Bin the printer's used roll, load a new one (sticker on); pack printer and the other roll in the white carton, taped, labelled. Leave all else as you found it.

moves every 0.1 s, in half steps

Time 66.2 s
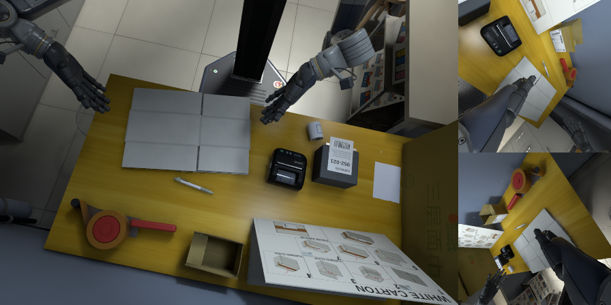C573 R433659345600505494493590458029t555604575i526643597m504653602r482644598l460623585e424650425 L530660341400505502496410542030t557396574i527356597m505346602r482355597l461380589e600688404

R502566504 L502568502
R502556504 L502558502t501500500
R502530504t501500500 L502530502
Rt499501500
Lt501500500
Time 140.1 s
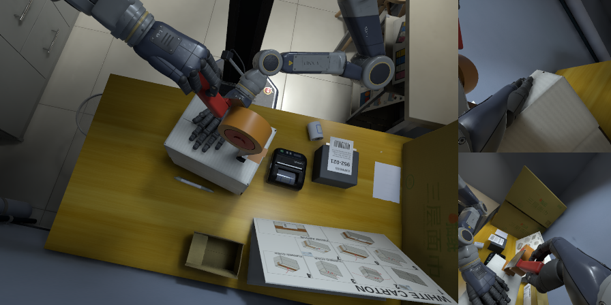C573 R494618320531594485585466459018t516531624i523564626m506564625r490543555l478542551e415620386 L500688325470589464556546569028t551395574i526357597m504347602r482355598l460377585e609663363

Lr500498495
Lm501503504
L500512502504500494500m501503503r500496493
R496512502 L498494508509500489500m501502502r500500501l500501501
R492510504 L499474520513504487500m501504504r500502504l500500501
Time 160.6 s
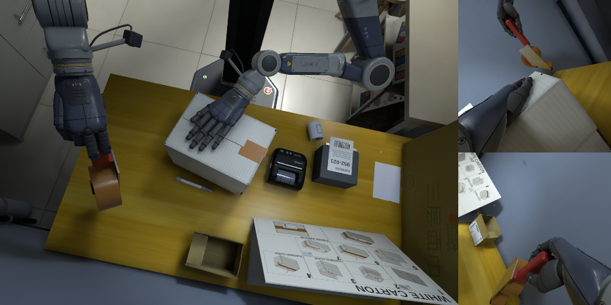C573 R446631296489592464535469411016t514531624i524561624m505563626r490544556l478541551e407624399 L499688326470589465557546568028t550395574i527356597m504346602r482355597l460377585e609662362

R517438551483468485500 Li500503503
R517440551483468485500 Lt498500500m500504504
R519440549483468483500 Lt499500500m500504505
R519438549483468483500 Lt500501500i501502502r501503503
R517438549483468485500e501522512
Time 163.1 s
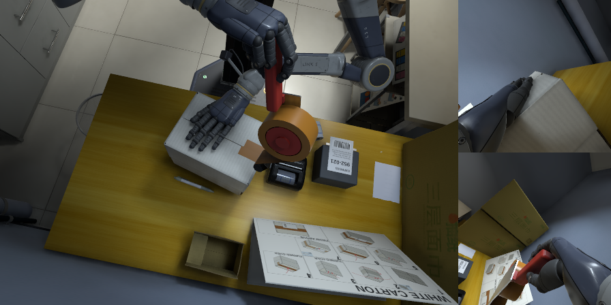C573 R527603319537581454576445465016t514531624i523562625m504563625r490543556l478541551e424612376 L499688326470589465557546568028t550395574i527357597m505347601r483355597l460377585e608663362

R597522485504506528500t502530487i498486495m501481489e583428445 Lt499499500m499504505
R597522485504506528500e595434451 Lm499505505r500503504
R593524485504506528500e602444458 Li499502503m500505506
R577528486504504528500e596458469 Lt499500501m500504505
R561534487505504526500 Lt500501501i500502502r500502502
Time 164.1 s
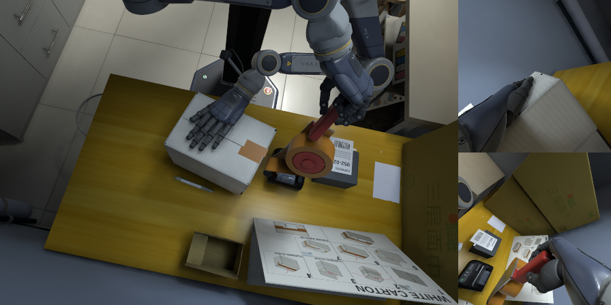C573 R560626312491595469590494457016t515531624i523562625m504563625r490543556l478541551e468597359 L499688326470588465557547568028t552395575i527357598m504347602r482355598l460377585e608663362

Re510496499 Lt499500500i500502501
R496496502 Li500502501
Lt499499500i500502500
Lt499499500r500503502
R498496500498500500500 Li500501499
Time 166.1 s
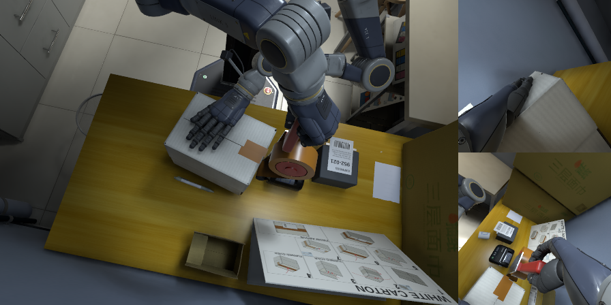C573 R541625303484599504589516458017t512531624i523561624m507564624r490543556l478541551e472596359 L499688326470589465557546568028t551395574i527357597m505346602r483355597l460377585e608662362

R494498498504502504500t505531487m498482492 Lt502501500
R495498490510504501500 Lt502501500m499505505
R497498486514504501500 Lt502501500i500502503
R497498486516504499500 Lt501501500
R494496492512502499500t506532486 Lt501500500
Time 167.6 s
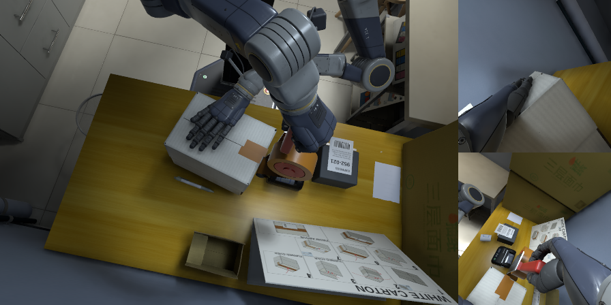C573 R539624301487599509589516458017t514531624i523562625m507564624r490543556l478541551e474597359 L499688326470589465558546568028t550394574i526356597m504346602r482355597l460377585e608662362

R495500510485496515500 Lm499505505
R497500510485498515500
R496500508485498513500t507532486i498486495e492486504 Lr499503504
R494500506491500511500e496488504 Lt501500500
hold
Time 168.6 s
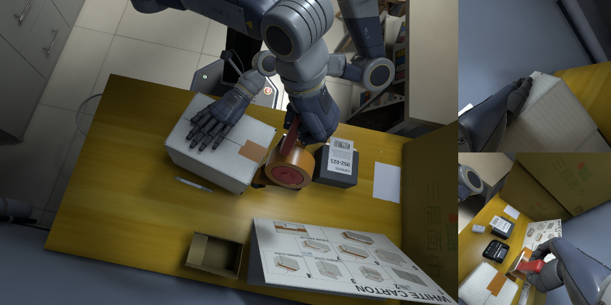C573 R541625302479598494589517458017t515531624i523562625m506563624r490543556l478541551e471595359 L499688325470589465557546568028t549394574i527356597m505347602r482355598l460377585e608662362

R554502493496500504500t504523492
R556502495494500502500t503521493m499489496 Lt501501500m498504505
R555508519484500505500t502520493e524494505 Lt501501500
R553516545474498505500t501519493e492494500 Lt499500500
R551518559470496506500t500518494e486496501
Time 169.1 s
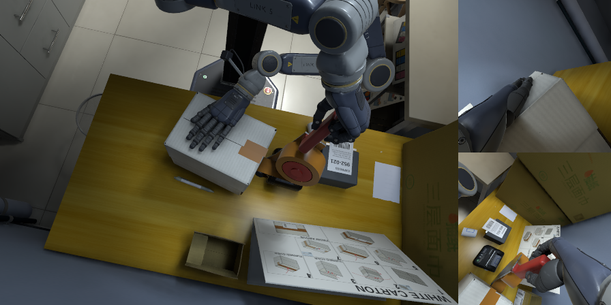C573 R556627305475595483589515457017t517532624i523564626m506562625r490544556l478541551e480594360 L499688325470589465557546568028t549395574i527357597m505346602r483355597l460377585e608662362

R549520561470496506500m500490495e498492502 Lt500499500
R551520559470496506500e506488506
R549518555472496504500e516488505
R530510534482496503500t499517495i499490497e514494503 Lt500501500i501503503r500503503
Rt498517495m500491496e504498502 Lt501501500
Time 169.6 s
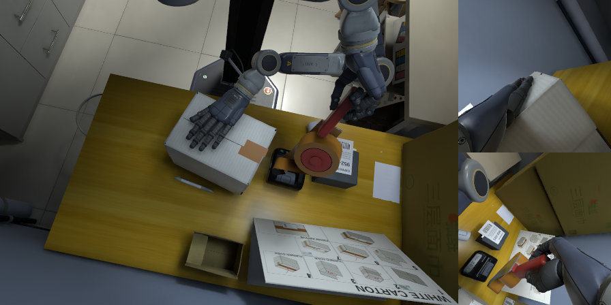C573 R569633318473587460590508458017t518531624i523564626m506562624r490544556l478541551e482592361 L499688326470589465557546568028t551394574i526356596m504346602r482355597l460377585e608663362

Lt500501500m499504504
Rt498517494 Lt502501501i500503504
Lm498504504
hold
Li500503503
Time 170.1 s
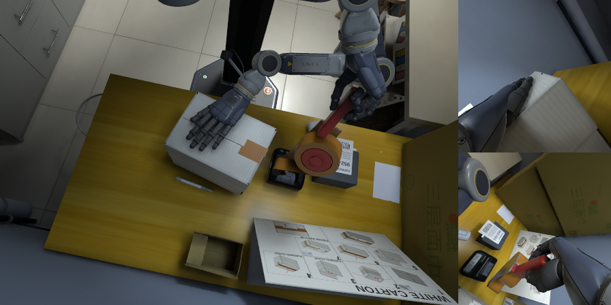C573 R569633318473587460590509458017t517531624i524564626m507562625r490544556l478541551e482592361 L499688326470589465557546568028t551395574i527357597m504347602r482355597l460377585e608662362

Lt502501500
Rt497517494 Li500503503
hold
R496496502
R494496502 Lt502501500i499502503
Lt501501500
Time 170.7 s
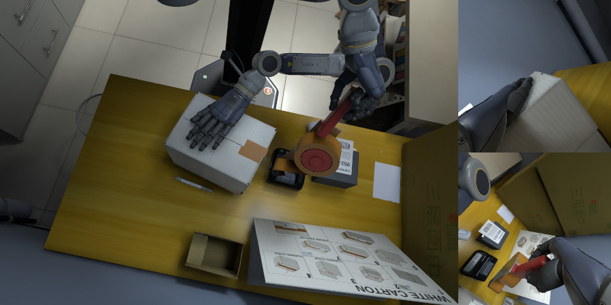C573 R568633318473587460590509458017t517531624i524563626m507562625r490544556l478541551e482592361 L499688326469589465557546568028t550394574i527356597m504347602r483355597l460377585e608662362

hold
Lt502500500
Rt497517494i499491497 Lt502500500i499503503r499502503
R485490489502502496500t498525490i498487495m499487494r500499500 Lt501500500
R464478466511502489500t499530487i498484494m499485492
R447470449519502485500t499532486m499484492 Li500502502r500502502
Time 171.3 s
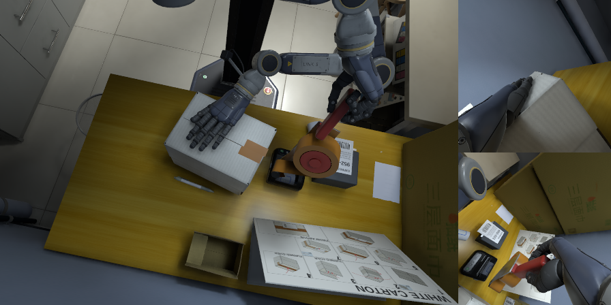C573 R565631314476590464590507457016t516531624i524563625m507562624r490543556l478541551e478593360 L499688326470589465557546568027t549394574i526356597m504347602r482355597l460377585e608662362

R443466445523502483500e464512496 Lm499504505r500503503
R442472461519502485500e462508498 Lt500500501
R439480485511500487500e446508501 Li500503503
R434488504507500488500e430510504 Lm499504504
R432490508505500488500e430510506 Lt502502501
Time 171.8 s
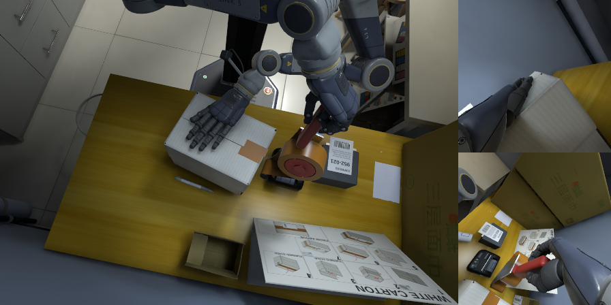C573 R549625307488597479590502457016t515531624i525562625m508562624r490543556l478541551e464596360 L499688326470589465557546568028t551394574i526357597m504346602r482355597l460377585e608663362

R446490503506500496500
R470494502508500506500 Lt503502501
R488496501509502514500
R494496502509502518500t503533486r500501500 Lt503501500
R492494502509502518500
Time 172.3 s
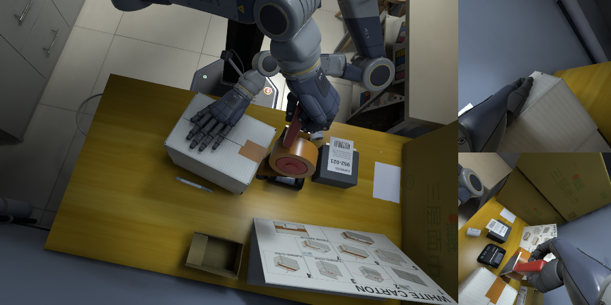C573 R542624307484598486590509457016t513530624i524561625m508562623r490543556l478541551e462595360 L499688326469589465557546568028t551395575i527357597m505347602r483355597l460377585e608662362

R490496501509500516500t504534485i497487496m498484494
R490496503507500514500 Lt501500500
hold
Rt504533486i497484494m497482492
R494498502502502506500
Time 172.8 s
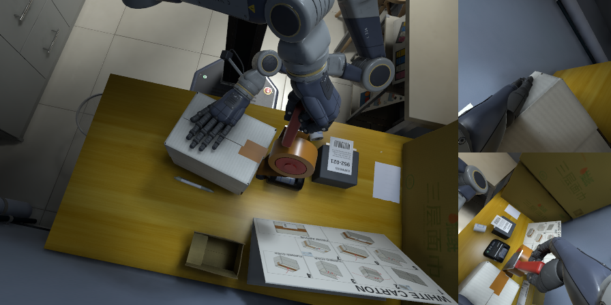C573 R541624307478597490589516458017t514531624i524563626m507564624r490543556l478541551e466594360 L499688326470589465557546568028t551395574i527357597m504347602r483355597l460377585e608662362

Li499503503
hold
R492500504504502504500
R488504505508502502500 Li499503504
R486498505508502502500
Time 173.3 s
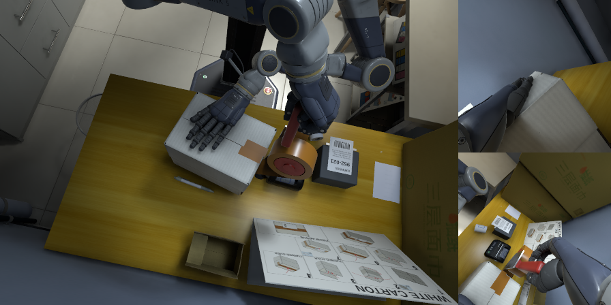C573 R540624307479597492589516458017t514531624i523563626m505563624r490543556l478541551e466594360 L499688326470589465557546568028t551395574i527357597m504347602r482355597l460377585e608662362

R490482503506502504500
R492470500
R492466500504502506500
R492464500 Li499503503
R492464500504502506500
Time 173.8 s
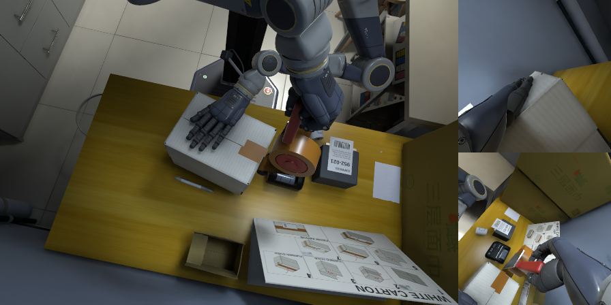C573 R540617307480598494589516458018t514531624i523564626m505563624r490543556l478541551e468592361 L499688326470589465557546568028t551395574i527357597m504347602r482355597l460377585e608662362

R492472500 Lm499504505
Rt504533485m501483493e516484505
Lt501501500
R492498504
Lm499505504
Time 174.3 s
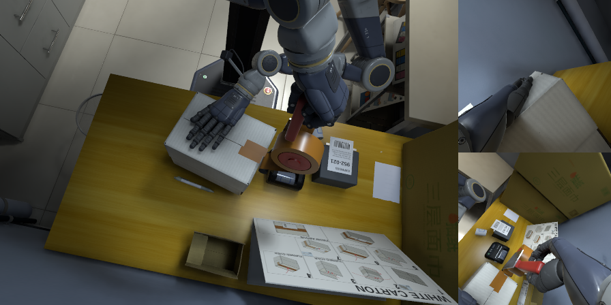C573 R539614306480598495589516458018t515531624i524563625m507564624r490543556l478541551e469589361 L499688326470589465557546568028t550395574i527357597m505346602r483355597l460377585e608662362

R490494507 Li500502503
R489486511504502502500 Lt501500500m498504504
R475482511506502494500 Lm498504505
R453486511503502486500 Li499503503m498504504r499502503
R432494510499502478500 Lt501501501i499504504
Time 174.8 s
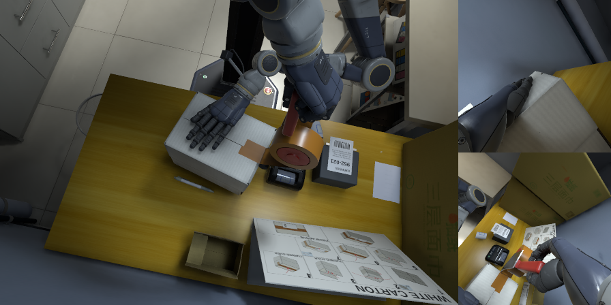C573 R535611308488599495590509457017t514531624i524563625m507564624r490543556l478541551e462590362 L499688326470589465557546568028t550394574i527356597m504347602r482355597l460377585e608662362

R421500512498500472500e391538520 Li499503503r499502502
R417508519496500472500e393548526 Lm498505505
R419514524495500474500e402558531 Lm498505506r499503503
R427514526497500480500e414552539 Lm498505506
R437512527497500490500 Lr499501501
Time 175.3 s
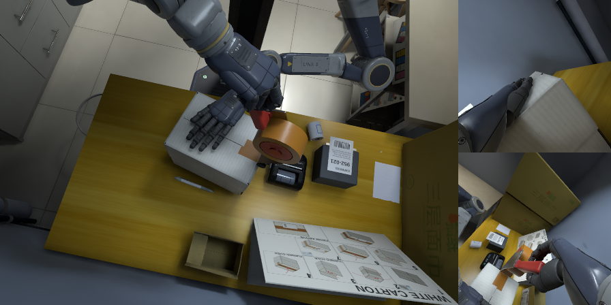C573 R516612312515598489589481458017t515531624i524563625m507564624r490543556l478541551e433605370 L499688326469588465557547567027t549395574i527357597m504347603r482356599l460377585e609662362

R445514527500500496500 Lm499504504r499501500
R449516525500500496500 Lr499501500
R449516525500500496500t505533486 Li500502502m499503504r500501500
R447516525500500498500e462530534 Lm499503504r500501499
R459512520500500500500e471518528 Lt502500500r499500498
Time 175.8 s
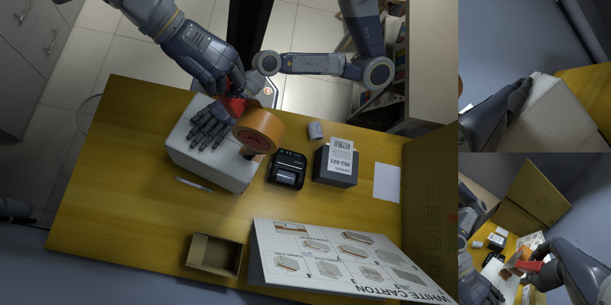C573 R502614319523596485587473458017t515531624i524563625m507563624r490543556l478541551e420614379 L499688326469588465557547567028t549395574i527357597m504347603r482356598l460377585e609662362

R480510509e489504511 Lr499499497
R496508502e500496500 Li500501502r499498496
Re502492498 Lt500500499r500498495
Lt501501500i500502502m500504504
R498506500502500506500 L504504502508498492500t501501500i500504504m500504503r500497494
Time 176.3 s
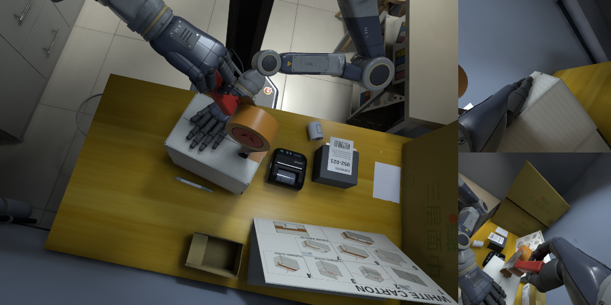C573 R500615320525596485586471458017t516531624i524563625m507563624r490543556l478541551e418616381 L499688326470589465557546568028t550394574i527356597m504346602r481354595l460377585e608663362

R492508502500500506500 L506482508511496487500r501501501
R488508503 L519472523513504485500t501500500i500502502r501502504
R488508505500500506500 L540476542511520487500t502500501m499504504r501504506
R492508508 L557482553509528489500t502500500i500499498m500501501r500501503
R494508508 L559484555509532489500t503501500i500498498m501498499e576422504
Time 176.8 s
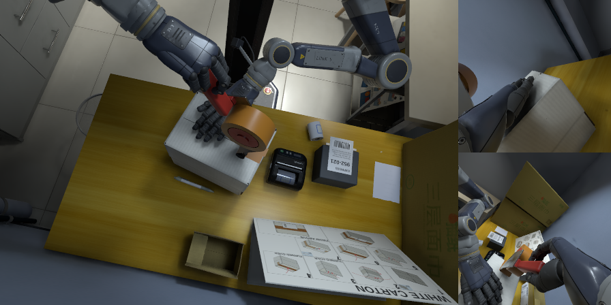C573 R497615320525595483586470459018t516531624i524563625m507563624r490543556l478541551e417617383 L507684334476594477569533565026t553395574i527358598m504351605r482355597l460377585e616652359

R492508508502500506500 L559486555509532489500m501497498e574408506
R488510507502500504500 L557486555509532489500m501497497r500500499e571398510
R484510509 L543496546508526494500r500499498e551420513
R477510511502500504500 L521512525m500499499
R473510516 L507524510r500499498
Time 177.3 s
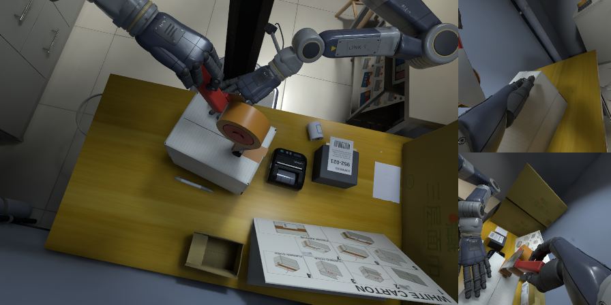C573 R494616322526595482586468459018t516531624i524563625m507563624r490543556l478541551e415620386 L519683346479597488584525548029t555396574i527356597m505347602r482356599l460377585e631634362

R471510516502500504500e485502521 L502528506r500498497
R467510518502500504500t503533485m498484494 L502526504
R455510523502500504500 Li500501501m500502503
R459510520502500504500 L500516502504500494500m501504505
R479510511 Lm501506506r501501501
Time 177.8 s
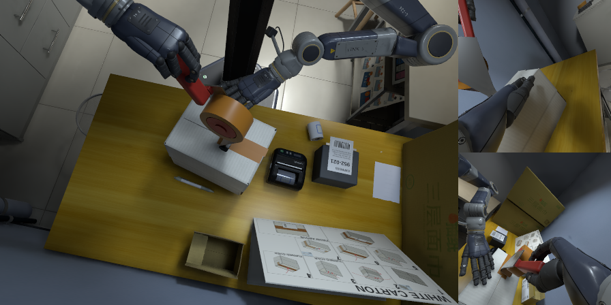C573 R485616326528594481585466459017t516531624i524564625m506563624r490543556l478541551e410624393 L519685346476596486583528548033t555396574i526354594m504343597r482353595l460377585e632639366

R494508504 Li501504504m501506507
Li501504505m501506507
Li501504505m501505506r501502501
R484508509502500504500 Lm501506507r501502501
R455512521502500502500e486514529 Li501505506m501507508r501502500
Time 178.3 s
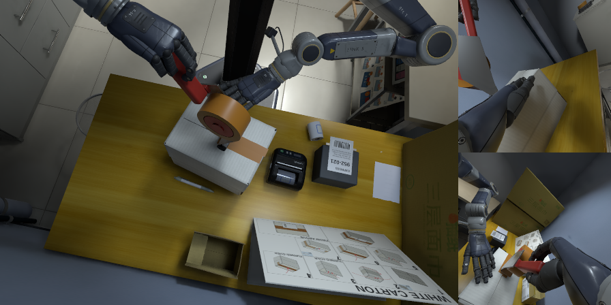C573 R483617327529594481585466459018t516531624i524564625m506563624r490543556l478541551e409626395 L519685346475596485583529548032t555396574i527354594m504343598r482353595l460377585e632639366

R436514530500498500500e480524545 Li501506506m501507508r501501500
R430516534500498500500e483524547 Li501506507r501500499
R432516534502500500500e486524545 Li501506507m501508509r501501499
R432516532502500500500e490522541 Lr501500498
R432516532502498500500e492522540 Li501507508r501501500
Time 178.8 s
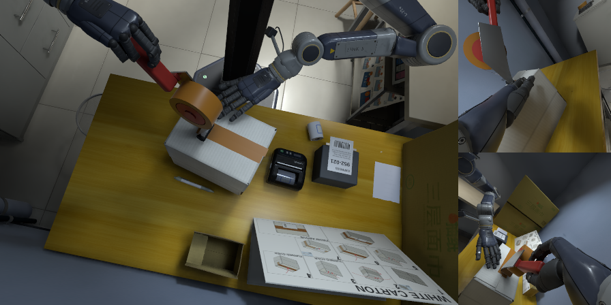C573 R465619335535591478582459461018t516531624i524564625m506563624r490543556l478541551e405635408 L519685346475596486583529548032t555396574i527355595m504344598r483354593l460377585e632639366

R432516532502498500500e492516540 Lm502509510r500502504
R432516532502500500500e494514538 Li501508508
R432516532502500500500e496512534 Lm502509511r499503505
R447512525502498498500e499514524 L502508502i501508508m502510511r499503504
R472506510500498492500e503514510 L504498502i501508508m502511512r499501502
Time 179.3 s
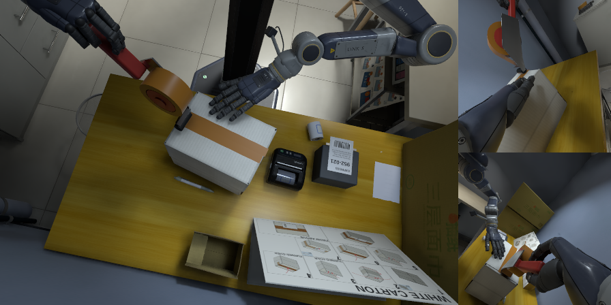C573 R447622343542587476579452462017t515531624i524564625m506563624r490543556l478541551e405641418 L519685346475596486583529548030t555396574i527357596m504345600r483355596l460377585e632639366

R492502496495498486500e506518504 L504488502i500508508r499502502
R498498494495498484500t502533485i498483494m499485495e510522499 L502482502i500506506m501509509r500500501
R498498498493500482500 L502484492i499503504r500499500
R496498504491500478500 L503490476i499500501m500506506
R492498506489500477500 L504496462i500495495m499502502
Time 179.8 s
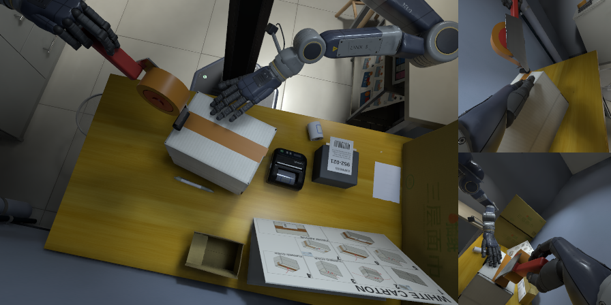C573 R446622342558577472569436467016t514532624i524563626m505563626r490543556l478541551e408649419 L519681344478597487584525548023t555396574i527363604m507354609r482355597l460377585e631631362

R492500506489500477500 L502498456i500494494m498500500r500499498
R492500506487500477500t504531486i497482493m500483492 L502500456i500495494m498498498
R492500506487500475500 L504500458m498498498
R479510513486500473500e525540515 L502506470m498498497r500499498
R451526527486500471500t504529488m500481491e529542522 L501516486m499496496r500498497
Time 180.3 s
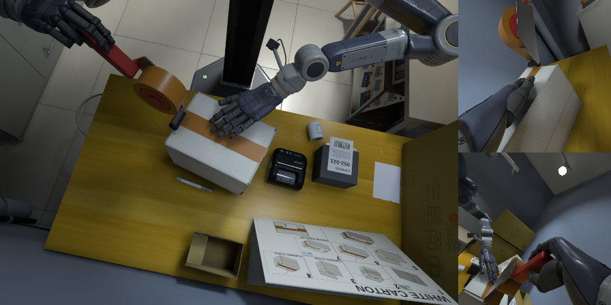C573 R443622343573558464552418475015t513534623i525564626m505565627r490543556l478541551e415660421 L520681332479597488584524548027t555396574i527357597m504351607r482357600l460377585e630624359

R432536538484500469500e531542520 L502524500m500497497r500498497
R426540540484500467500t506528488m499480489e529536514 L502530502m500498498
R446532529487500475500e520522507 L502526502m501500500r500499498
R475516513 L502520502i500501501m501502502r500500499
R496502502498498496500 Li500501502m501503504r501501500
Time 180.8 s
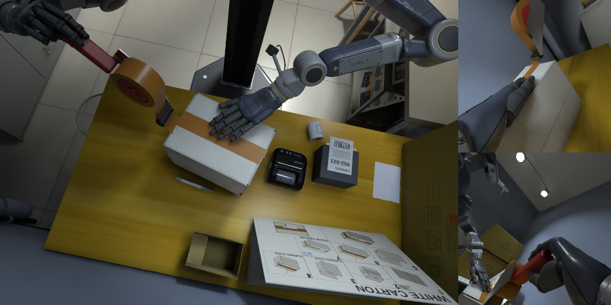C573 R428630351583537458533407484015t512534623i525564626m504565627r490543556l478541551e421667425 L520685332476596486583528548031t555396574i527355595m504344599r482354596l460377585e631630361

Lr501504504
Li500502503r501502501
R500498502498500496500 Lm501505506r501504504
R500502500 Lr500502500
R500522496500496494500t508528488i496481492m501480489 Lm501505506r501505503
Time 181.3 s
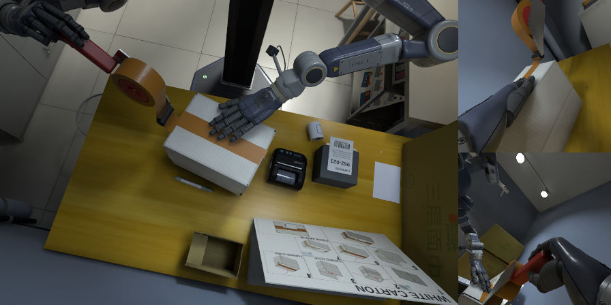C573 R428631351584536459533407485015t513534623i525564626m504565627r490543556l478541551e421667424 L519685332476596485583528548032t555396574i527355595m504344599r482354596l460377585e631630361

R502542494502492494500 Li500503503m501506507r501503501
R512530491 Lr500502500
R522506491 L502512504i500504504m501507508r500502501
R524492493 Li500505505m502508509
R520490493498500496500
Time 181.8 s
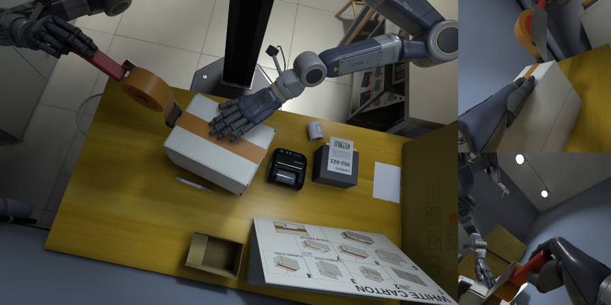C573 R432636348586536462532407485016t515533623i524564626m504563626r490543556l478541551e423670423 L519685332475596486583528548031t555396574i527355595m504344599r482355594l460377585e631631361

R518490493498498494500 Li500504505m502509510r500502503
R518490493498500494500 Li500504505m502510510
R512492495 Li500504506m502510511r500502503
Rt504532487i498483494m501484492e498500502 Li500505506m502510511r500502503
Lr500502503
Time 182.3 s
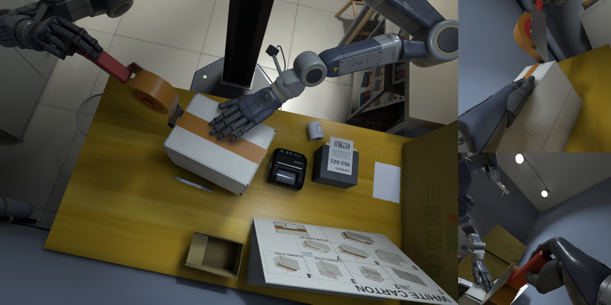C573 R435635347586535463532406485017t516530624i523562625m505562626r490543556l478541551e423670423 L519685332475596486583529548031t555396574i527356596m504345600r482355596l460377585e631631361

R502498502496500494500 Li500506506m502511511r500502504
Li500505505m502511511
Lr500503505
R504496498 Lm502511511r500503504
R506494498m499483490 Lr500502502
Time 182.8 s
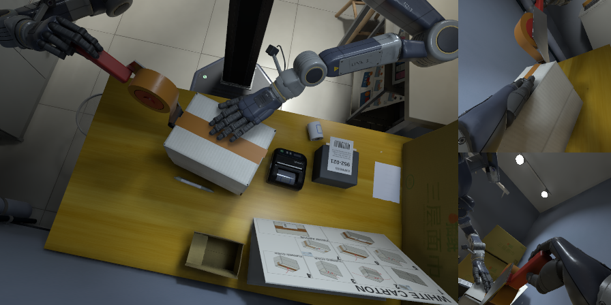C573 R435634347586534462531406485017t515530624i524562625m506562626r490543556l478541551e423670423 L519685332475596485583529548029t555396574i527357597m504346601r482355598l460377585e631631361

R508494498
R510494497 Lm503511511
hold
Lr500502503
Lm503511512
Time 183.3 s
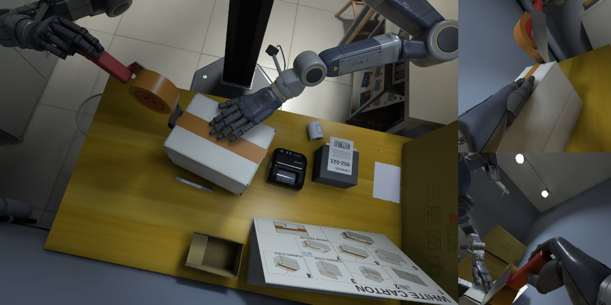C573 R436634346586535463532406485017t514530624i524562625m505562626r490543556l478541551e423670423 L519685332475596485583529548029t555396574i527357597m504346601r482355598l460377585e631631361

Li500503504r500501502
R504500500 Lm503512512
R502512500496500492500 Lm503510510r500501501
R500526502495500490500 Li500503503
R500532502495500488500 Lm502511511
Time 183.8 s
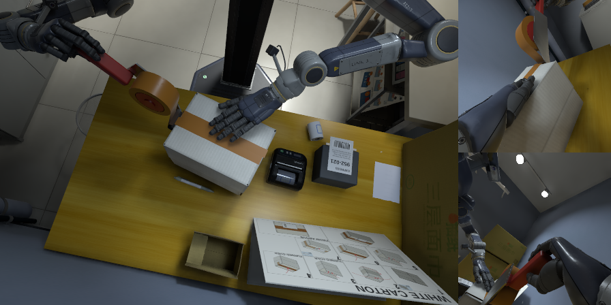C573 R435637347586534462531406485017t514530624i524562625m505562626r490543556l478541551e424671423 L519685332475596485583529548030t555396574i527356597m504346601r482355597l460377585e631631361

R498528504 Lm502512512
R484500509498498498500 Li500504504
R469470516502500506500
R461454522505500510500
R463456522505500512500e458458504
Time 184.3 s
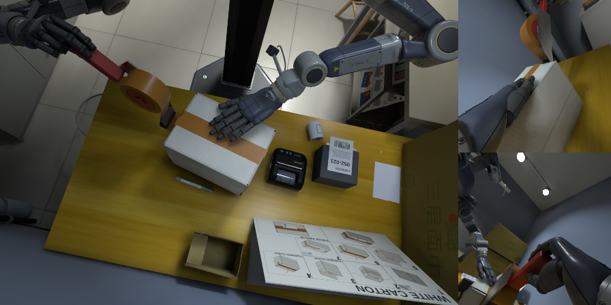C573 R429635349584539463535408483017t514530624i524562625m504562626r490543556l478541551e421667423 L519685332475596485583529548030t555396574i527357597m505346601r483355597l460377585e631631361

R477472513502500506500 Lm502513512
R492490504 Lr500502502
hold
Lm502513512
Li499503503
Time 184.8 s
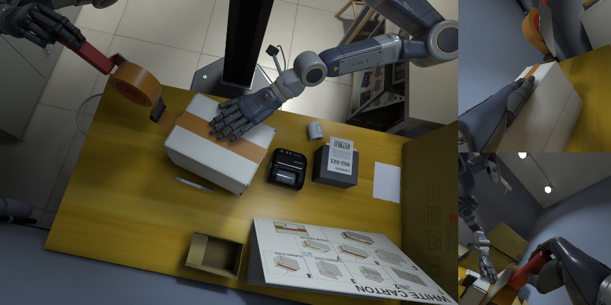C573 R426632351583543464539410482017t514530624i524562625m504562626r490543556l478541551e417663424 L519685332475596485583529548029t555396574i527357597m505347601r483355598l460377585e631631361

hold
R504498502 Lm502513513
Lm502514513
Li499503504r499501501
Rt506533487m501482490 Lm502513513
hold
